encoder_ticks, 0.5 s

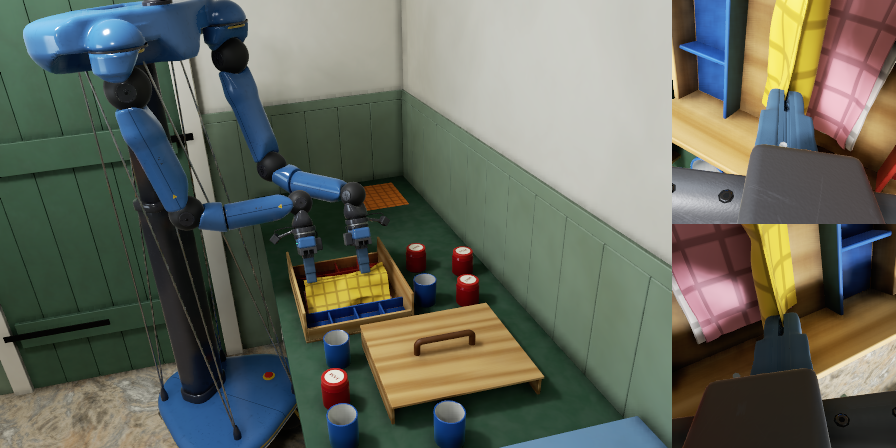R joints -40 6 85 -25 -92 2, 439 -34 96, 26 -33 -90, 55 -71 43, 2. L joints -10 13 77 17 -71 -135, 565 66 96, 26 -33 -91, -56 71 -42, 2. Torso joints 818. Base. Camera 1189 -1244 955, -43 79 -44, 89 44 -8
1587,2120,3019,1761,996,2068,2,1934,2192,2926,2246,1237,515,2,818,0,0,2048

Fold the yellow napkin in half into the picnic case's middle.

1540,2131,2946,1765,1031,2137,0,1964,2159,2910,2259,1273,468,0,818,0,0,2048
